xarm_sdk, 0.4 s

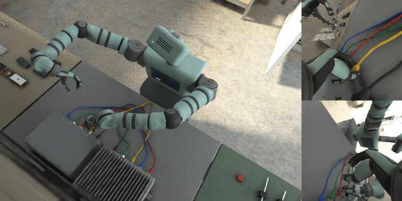R 485 -365 153, 29 44 -85, -84 54 0, 34, tips 13 16 105, 20 63 105, 5 62 105. L 580 -176 55, 26 -2 -97, 6 100 0, 13, tips 14 -25 104, 21 -50 106, 6 -50 105. Base. Camera 877 270 1141, -49 -22 -85, -54 84 9
right.set_servo_cartesian([484.7, -365.2, 153.2, -179.8, 31.7, -122.6])
right.set_gripper_position(356)
right.move_thumb(12.9, 16.1, 104.8)
right.move_index(20.3, 62.7, 105.2)
right.move_middle(5.3, 62.3, 105.3)
left.set_servo_cartesian([580.2, -176.0, 54.7, -180.0, 15.1, 176.6])
left.set_gripper_position(139)
left.move_thumb(13.8, -24.5, 104.1)
left.move_index(21.0, -50.4, 105.5)
left.move_middle(5.7, -50.3, 105.4)
base.move(0.0, 0.0, 0.0)

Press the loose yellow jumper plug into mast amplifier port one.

right.set_servo_cartesian([485.6, -365.0, 152.9, -179.8, 31.6, -122.6])
right.set_gripper_position(360)
right.move_thumb(12.8, 16.2, 104.8)
right.move_index(20.3, 62.5, 105.1)
left.set_servo_cartesian([568.1, -175.5, 54.0, -180.0, 15.2, 176.7])
left.set_gripper_position(0)
left.move_thumb(12.6, -37.4, 100.1)
left.move_index(18.7, -43.0, 102.4)
left.move_middle(4.5, -43.3, 102.4)
base.move(0.1, 0.0, 0.0)
